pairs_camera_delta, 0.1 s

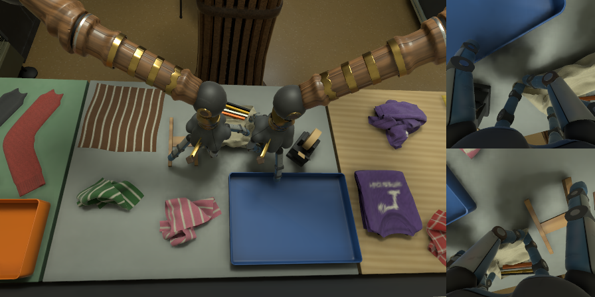R -51 -7 809, -7 38 92, -34 -88 33, 0, tips 0 0 173, 128 0 172, 0 15 183, -140 0 160. L 141 -3 823, -7 38 92, -95 27 -18, 0, tips 0 19 178, 115 0 178, 0 0 178, -116 0 177. Base. Camera 800, 7 -37 -93

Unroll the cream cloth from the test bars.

R: position x=+0 y=+7 z=+8 rotation rx=-0.1 ry=+0.0 rz=-0.1 thumb thumb_x=+0 thumb_y=+3 thumb_z=-2 index index_x=+5 index_y=+0 index_z=-4 middle middle_x=-1 middle_y=-8 middle_z=-4 ring ring_x=+1 ring_y=+0 ring_z=+1 | L: position x=+1 y=+8 z=+8 rotation rx=+0.1 ry=-0.4 rz=-0.9 thumb thumb_x=+0 thumb_y=-14 thumb_z=-8 index index_x=+0 index_y=+0 index_z=+0 middle middle_x=+0 middle_y=+21 middle_z=-14 ring ring_x=+0 ring_y=+0 ring_z=+0 | base forward=+0 left=+0 turn_left=+0.0
